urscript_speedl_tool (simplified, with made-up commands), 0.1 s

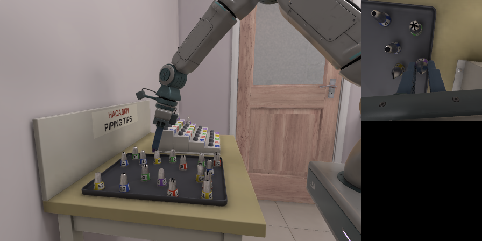R -83 180 639, -26 97 -1, -3 1 100, 18. Camera 233, 0 16 99, 100 1 0

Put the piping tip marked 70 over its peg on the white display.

speedl(in_tool([-0.039, 0.132, -0.177, 0.00, 0.00, 0.00]), a=5)
rq_move(218)
